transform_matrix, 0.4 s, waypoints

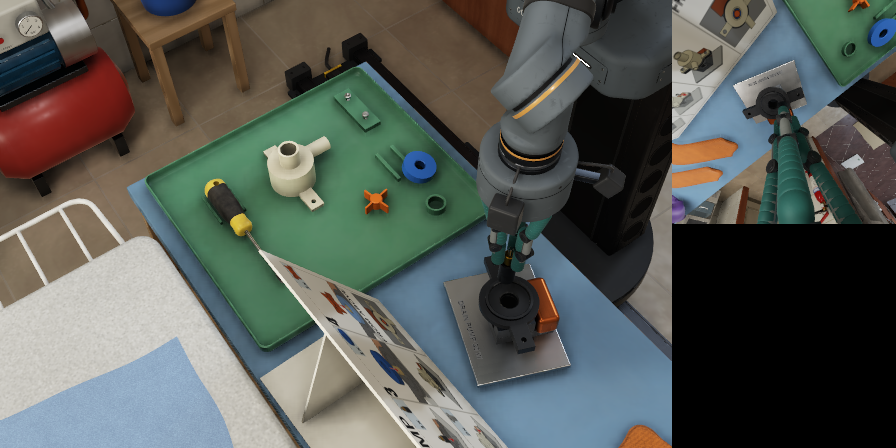R 480 322 965, -1 -2 -100, 0 -100 2, 13. Base. Camera 933 727 1862, -28 -51 -81, -83 55 -6
matrix: 1.000 -0.003 -0.013 0.480 -0.003 -1.000 -0.017 0.322 -0.013 0.017 -1.000 0.965; gripper: 0.013
base: 0.000 0.000 0.000

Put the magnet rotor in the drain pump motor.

matrix: 1.000 -0.002 -0.004 0.487 -0.002 -1.000 -0.007 0.340 -0.004 0.007 -1.000 0.964; gripper: 0.000
